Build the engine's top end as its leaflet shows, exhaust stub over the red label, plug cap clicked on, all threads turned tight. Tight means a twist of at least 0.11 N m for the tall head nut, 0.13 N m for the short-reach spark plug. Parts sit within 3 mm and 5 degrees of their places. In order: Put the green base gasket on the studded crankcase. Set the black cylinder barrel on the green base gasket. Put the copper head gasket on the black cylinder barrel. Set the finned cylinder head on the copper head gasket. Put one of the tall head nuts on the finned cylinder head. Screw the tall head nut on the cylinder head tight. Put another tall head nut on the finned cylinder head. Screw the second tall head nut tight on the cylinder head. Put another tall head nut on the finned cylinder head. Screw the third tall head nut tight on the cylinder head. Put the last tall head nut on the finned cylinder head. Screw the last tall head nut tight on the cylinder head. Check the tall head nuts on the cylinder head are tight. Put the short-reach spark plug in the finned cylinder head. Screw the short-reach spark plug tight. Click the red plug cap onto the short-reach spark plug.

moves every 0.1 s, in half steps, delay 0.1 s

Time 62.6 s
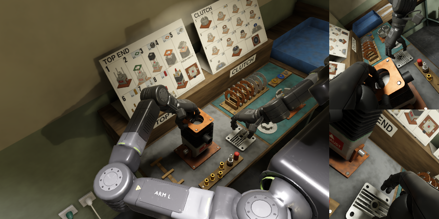C546 R559717418500600500435500576057t515510624i523582625m507583625r490540567l478539559e645654435 L503683402508599489422499437007t517469607i518439608m506455565r490458558l478459552e455641322

hold
L501498498
hold
hold
L500508497501500498500
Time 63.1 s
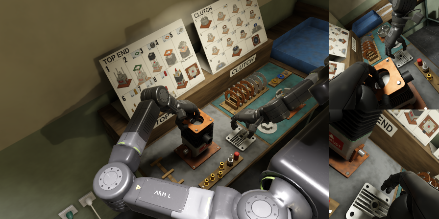C546 R559717418500600500435500576057t515510624i523582625m507583625r490540567l478539559e645654435 L503684402508599489422499437007t517469607i518439608m506455565r490458558l478459552e455640321

L500516497502502497500
L500520497
L500514497
L501508498
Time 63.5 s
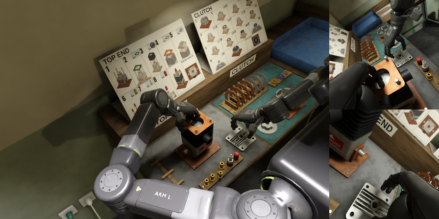C546 R559717418500600500435500576057t515510624i523582625m507583625r490540567l478539559e645654435 L503687402509599490422501438007t517469607i518439608m506455565r490458558l478459552e455642321

L501502498
hold
hold
Lt500499499i501502499
Lt500499500i500501500
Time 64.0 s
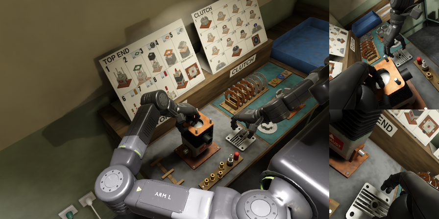C546 R559717418500600500435500576057t515510624i523582625m507583625r490540567l478539559e645654435 L503688402509599490422501438007t517469607i518439608m506455565r490458557l478459552e455643321

Lt500501500i500499500
Lt500502500i500498500
Lt500503500i500497499
Lt500504500i500497499
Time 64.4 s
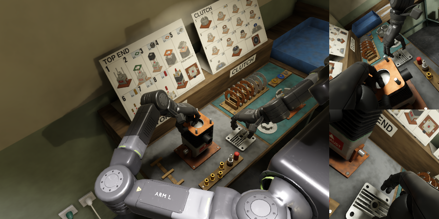C546 R559717418500600500435500576057t515510624i523582625m507583625r490540567l478539559e645654435 L503688402509599490422501438009t517470607i518437608m506455565r490458557l478459552e455643321

Lt500504500i499494500m500501504r500501502l500501502
Lm500500506r500501504l501502503
Li499497500m500501507l501502503
Lm500500505l501502503
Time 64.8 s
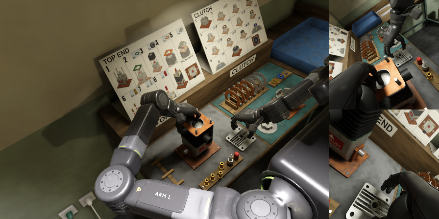C546 R559717418500600500435500576057t515510624i523582625m507583625r490540567l478539559e645654435 L503688402509599490422501438016t517474607i517432608m506456569r490459560l479461555e455643321

Lm500500503r500500503l500500502
Lm500500502r500500504l500500502
L500494497r500500505
L500484497r500500506l500500502
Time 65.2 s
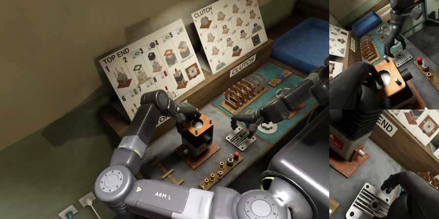C546 R559717418500600500435500576057t515510624i523582625m507583625r490540567l478539559e645654435 L503687402509599490422501438016t517475607i517431608m506456574r490459563l479461557e455642321

L500464497r500500506
L501434498r500500502
L492418484502496501500r500500499
L480416457503490502500
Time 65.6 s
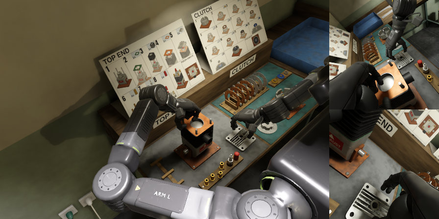C546 R559717418500600500435500576057t515510624i523582625m507583625r490540567l478539559e645654435 L503680403509599490422501438016t517475607i517431608m506457574r490459569l478461559e455640321

L462436425502480504500r500500498e471460414
L451462401502472507500
L442484389504466508500
L442494383504464508500
